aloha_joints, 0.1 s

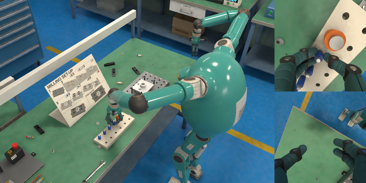R joints 75 112 -75 132 101 -73 -87, 289 -398 159, 1 0 -100, -54 84 0, 56, tips 0 -37 145, 12 35 147, -12 35 146. L joints 78 91 -94 106 -89 60 -118, 398 431 44, 4 3 -100, -87 -49 -5, 11, tips 0 14 146, 12 -14 147, -12 -15 147. Torso joints 485. Base. Camera -370 1297 1311, 43 -62 -66, -82 -58 1
[1.358, 1.581, -1.633, 1.852, -1.556, 1.046, -2.066, 0.09, 0.000, 0.014, 0.146, 0.012, -0.014, 0.147, -0.012, -0.015, 0.147, 1.310, 1.961, -1.307, 2.297, 1.757, -1.270, -1.514, 0.44, 0.000, -0.037, 0.145, 0.012, 0.035, 0.147, -0.012, 0.035, 0.146, 0.485, 0.000, 0.000, 0.000]

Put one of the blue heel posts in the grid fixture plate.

[1.359, 1.580, -1.633, 1.851, -1.556, 1.046, -2.066, 0.00, 0.000, 0.014, 0.146, 0.012, -0.013, 0.146, -0.012, -0.010, 0.147, 1.310, 1.961, -1.307, 2.297, 1.757, -1.269, -1.514, 0.44, 0.000, -0.037, 0.145, 0.012, 0.036, 0.147, -0.012, 0.037, 0.146, 0.485, 0.000, 0.000, 0.000]
